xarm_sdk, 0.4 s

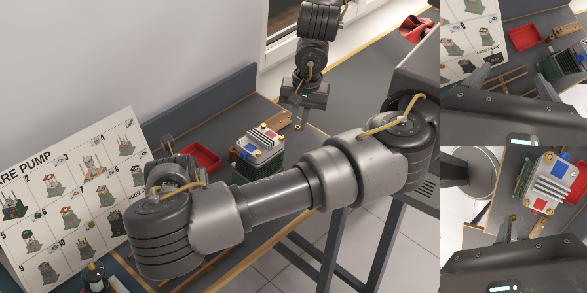R 389 -23 238, 4 3 -100, 90 43 5, 12. L 519 280 196, 48 -46 -75, -69 -72 0, 94. Camera -101 934 1128, 45 -59 -67, -79 -61 0
right.set_servo_cartesian([389.5, -23.0, 238.0, 177.2, -0.7, 115.5])
right.set_gripper_position(95)
left.set_servo_cartesian([518.7, 279.7, 196.2, 179.9, -41.6, -43.8])
left.set_gripper_position(728)

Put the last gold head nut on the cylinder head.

right.set_servo_cartesian([457.3, 52.5, 245.5, 179.4, -0.2, 150.1])
right.set_gripper_position(71)
left.set_servo_cartesian([518.7, 280.0, 196.2, 179.9, -41.6, -43.8])
